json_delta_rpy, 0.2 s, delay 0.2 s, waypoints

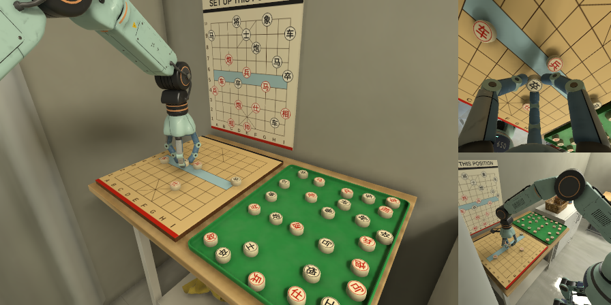R 559 95 57, 0 0 -100, 7 -100 0, 26, tips 0 -22 146, 18 10 147, -18 10 146. Base. Camera 36 -404 413, 76 49 -43, 52 -85 -4

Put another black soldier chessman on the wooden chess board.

{"arm": {"position": {"x": 10.4, "y": 30.2, "z": -16.3}, "rotation": {"roll": 0.1, "pitch": 0.0, "yaw": -3.5}, "grip": 0.09, "thumb": {"thumb_x": 0.0, "thumb_y": 2.3, "thumb_z": -0.9}, "index": {"index_x": -4.8, "index_y": -2.1, "index_z": -1.8}, "middle": {"middle_x": 4.7, "middle_y": -2.0, "middle_z": -1.8}}}
